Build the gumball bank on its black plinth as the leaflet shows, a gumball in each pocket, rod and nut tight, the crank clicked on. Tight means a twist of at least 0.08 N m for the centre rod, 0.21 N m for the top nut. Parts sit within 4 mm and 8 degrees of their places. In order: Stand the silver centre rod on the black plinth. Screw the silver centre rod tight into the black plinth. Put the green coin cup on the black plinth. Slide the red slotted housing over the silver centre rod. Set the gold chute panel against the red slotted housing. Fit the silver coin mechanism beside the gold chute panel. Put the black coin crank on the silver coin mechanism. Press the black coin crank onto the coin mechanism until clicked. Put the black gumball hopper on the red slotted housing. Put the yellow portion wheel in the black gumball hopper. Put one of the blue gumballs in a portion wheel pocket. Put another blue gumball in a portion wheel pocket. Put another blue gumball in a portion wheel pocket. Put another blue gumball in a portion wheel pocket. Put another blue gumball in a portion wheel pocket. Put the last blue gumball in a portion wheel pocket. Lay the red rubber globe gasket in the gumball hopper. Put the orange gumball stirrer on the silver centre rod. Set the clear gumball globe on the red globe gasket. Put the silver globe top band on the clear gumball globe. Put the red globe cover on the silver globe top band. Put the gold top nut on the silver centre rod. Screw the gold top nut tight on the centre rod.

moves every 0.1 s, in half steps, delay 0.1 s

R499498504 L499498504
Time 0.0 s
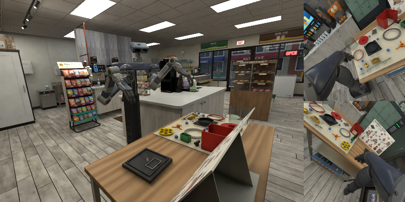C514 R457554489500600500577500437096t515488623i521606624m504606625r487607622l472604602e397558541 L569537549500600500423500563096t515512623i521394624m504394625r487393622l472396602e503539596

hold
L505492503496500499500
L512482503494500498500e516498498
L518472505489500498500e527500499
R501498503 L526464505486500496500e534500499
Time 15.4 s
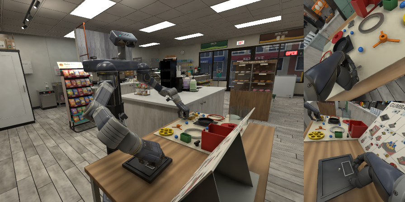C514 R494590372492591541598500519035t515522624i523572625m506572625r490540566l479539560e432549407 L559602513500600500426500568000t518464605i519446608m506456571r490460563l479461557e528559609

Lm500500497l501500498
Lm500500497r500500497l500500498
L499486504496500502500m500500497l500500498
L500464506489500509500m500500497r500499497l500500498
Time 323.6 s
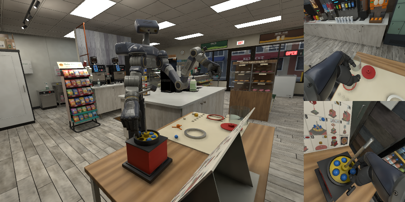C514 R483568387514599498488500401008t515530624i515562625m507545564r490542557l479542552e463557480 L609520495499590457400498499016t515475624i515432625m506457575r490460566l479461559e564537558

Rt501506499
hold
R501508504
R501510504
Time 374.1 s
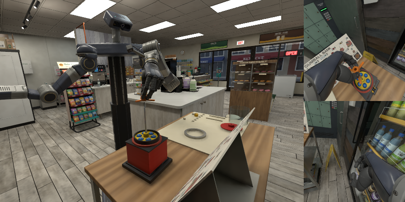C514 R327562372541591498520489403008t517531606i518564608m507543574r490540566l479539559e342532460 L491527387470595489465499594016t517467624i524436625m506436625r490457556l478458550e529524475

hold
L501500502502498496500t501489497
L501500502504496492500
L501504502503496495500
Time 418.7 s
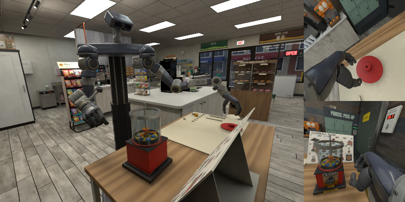C514 R451559391564576488528462412008t517531606i518564608m507543574r490540566l479539559e387564487 L631580478495600495427500568054t515488624i523419625m506418625r490460566l478461560e549538538

hold
L495512491
L493526480
L491536471
L491542468
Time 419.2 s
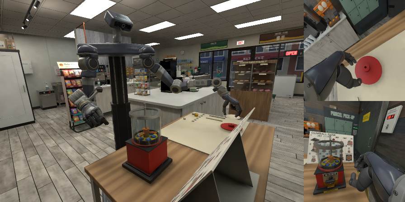C514 R451559391564576487528462412008t517531606i518564608m507543574r490540566l479539559e387564487 L631584475495600495427500568054t515488624i523419625m506418625r490460566l478461560e549539535

L491544474
L493542482499500498500
L495538491
L496532498
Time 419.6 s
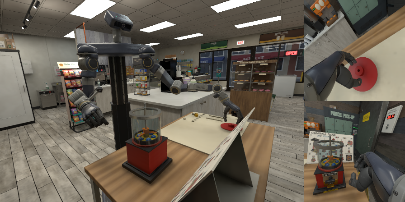C514 R451559391564576488528462412008t517531606i518564608m507543574r490540566l479539559e387564487 L630594469495600495427500568054t515488624i523419625m506418625r490460566l478461560e548540531

L496516501
hold
L497500503
hold
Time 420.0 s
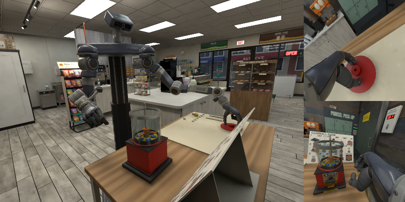C514 R451559391564576488528462412008t517531606i518564608m507543574r490540566l479539559e387564487 L629597469496600495427500568054t515488624i523419625m506418625r490460566l478461560e548540531

Lt500496500i500504500m500504500
Lt500495500i500505500m500505500
Lt500495500i500505500
Lt500496500i500505500m500505500
Lt500496500i500505500m500505500
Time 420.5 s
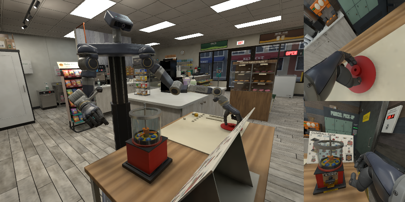C514 R451559391564576488528462412008t517531606i518564608m507543574r490540566l479539559e387564487 L630597469496600495427501568045t515483625i523424625m506422625r490460566l478461560e548540531

Lt500496500i500505500m500505500
Lt500496500i500504500m500504500
Lt500496500i500504500m500504500
Lt500496500i500504500m500504500
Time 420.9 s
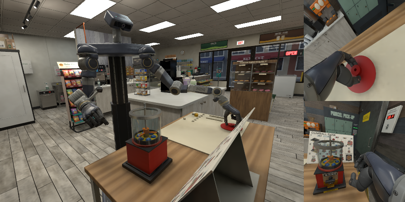C514 R451559391564576488528462412008t517531606i518564608m507543574r490540566l479539559e387564487 L629597469496600495427500568035t515478625i523430625m506428625r490460566l478461560e548540531

Lt500495500i500502500m500504501
Lt500499500i500499500m500504501
Lm500505501
Lt500498500i500501500m500501500
Lt500490498i500505499m500503498r500500499l501500499
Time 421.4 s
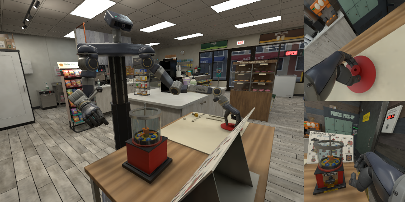C514 R451559391564576488528462412008t517531606i518564608m507543574r490540566l479539559e387564487 L630597469496600495427501568032t515477625i524430626m506432626r490460566l478461560e548540531

Lt501483496i499508498m500505497r500500497l501500497
Lt501480495i499509498m499508497
Lr500500497l501500497
Lt502482495r500500497l501500498
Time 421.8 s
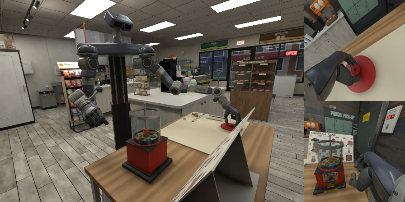C514 R451559391564576488528462412008t517531606i518564608m507543574r490540566l479539559e387564487 L629597469496600495427500568028t515474625i524431625m506432625r490460563l479461557e548540531

Ll500500498
Lr500500497l500500498
hold
L499496498i499509498m500508498r500499497l500499498
L497476500e506492508
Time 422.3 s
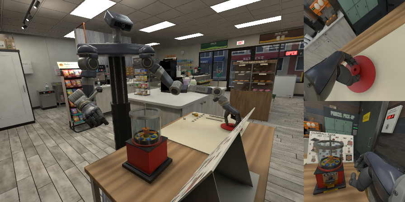C514 R451559391564576488528462412008t517531606i518564608m507543574r490540566l479539559e387564487 L629597469495600495427500568028t515474624i524431625m506432625r490460559l479460554e548540531

L497454500e509490514
L492442496r499499498l500499498
L477440488498500501500
L457446476
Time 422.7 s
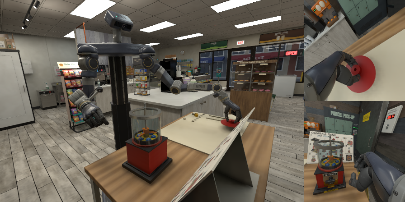C514 R451559391564576488528462412008t517531606i518564608m507543574r490540566l479539559e387564487 L627587468495600495427500568028t515474624i524431625m506432625r490459556l478459551e548540534

L439454465500502500500r500498499
L427456457500504500500
L420456452
L416456450498502501500e486514496
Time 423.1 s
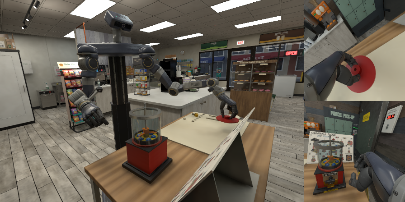C514 R451559391564576488528462412008t517531606i518564608m507543574r490540566l479539559e387564487 L613577458495600494428501569028t515474624i524431625m506432625r490457556l478459551e544544534

L416454450497502500500e491510492
L418454452498504501500e494506487
L416454450498504501500e497502481
L416456450
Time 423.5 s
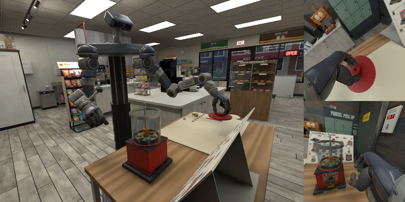C514 R451559391564576487528462412008t517531606i518564608m507543574r490540566l479539559e387564487 L595568447495600493429502570028t515474624i524431625m506432625r490457556l478459551e542546532

L416456450500504500500
L418456452
L418456452498502501500
L416454450498504501500e513484460
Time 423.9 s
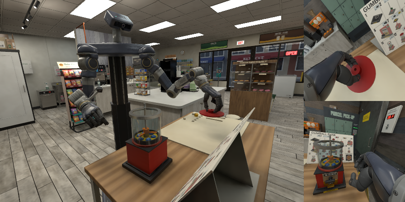C514 R451559391564576488528462412008t517531606i518564608m507543574r490540566l479539559e387564487 L577559435495600492430502572028t515474624i524431625m506432625r490457556l478459551e542545525

L418454452e515480456
L418454452500502500500e513478450
L417454455498504501500e509478445
L414454460e505476444
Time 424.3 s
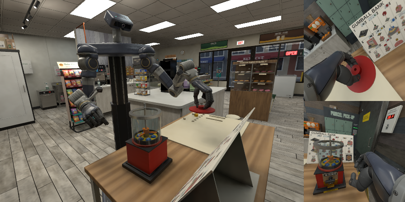C514 R451559391564576488528462412008t517531606i518564608m507543574r490540566l479539559e387564487 L559549424495600492432502573028t515474624i524431625m506432625r490457556l478459551e545541514

L411454462500502500500e504474439
L411452465500504500500e501470436
L412452470e496468436
L410452471500502500500
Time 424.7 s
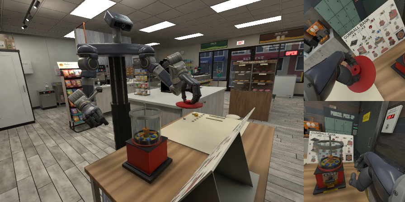C514 R451559391564576488528462412008t517531606i518564608m507543574r490540566l479539559e387564487 L539539416494599492434502575028t515474624i524431625m506432625r490457556l478459551e545535501

L410452471500504500500
L412454467500506500500
L411458462500506500500
L413462456500508500500e469456432
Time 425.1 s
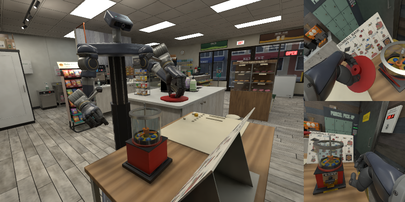C514 R451559391564576488528462412008t517531606i518564608m507543574r490540566l479539559e387564487 L520529408494600492436502577028t515474624i524431625m506432625r490457556l478459551e539527485

L416466450500510500500e466450435
L418468446502512499500
L420470442502512499500
L423476442503514500500
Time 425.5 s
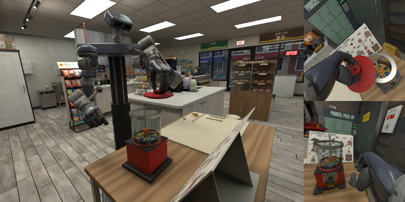C514 R451559391564576488528462412008t517531606i518564608m507543574r490540566l479539559e387564487 L502523395494600494443501582028t515474624i524431625m506432625r490457556l478459551e530516471

L431486449503512500500
L455512468500508500500
L480534485
L496528498
